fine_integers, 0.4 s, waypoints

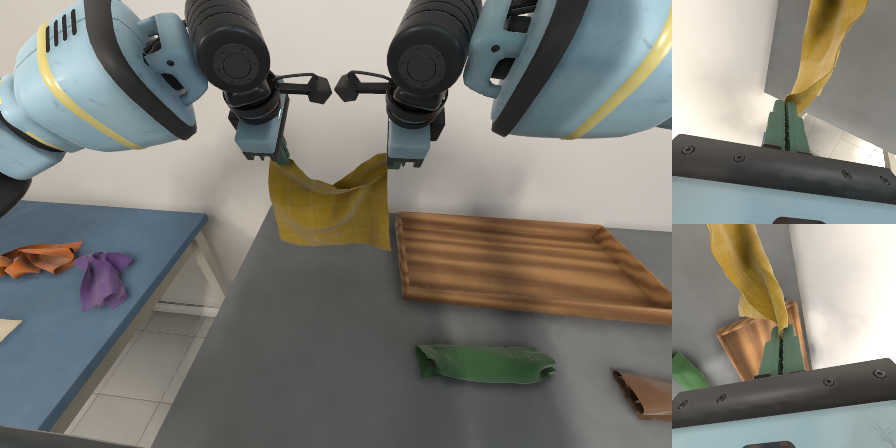R 578 -42 309, 52 1 -85, 85 1 52, 2. L 577 157 305, 52 1 -85, -85 0 -52, 2. Base. Head 7 41. Camera 170 10 514, 74 9 -66, 12 -99 0
57776,-4180,30905,18985,19285,5497,191,57710,15711,30531,-19162,19064,-5318,185,0,0,0,1214,7220

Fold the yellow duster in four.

57774,-4176,30907,18976,19281,5506,293,57705,15681,30505,-19153,19062,-5323,292,5,6,0,1209,7222
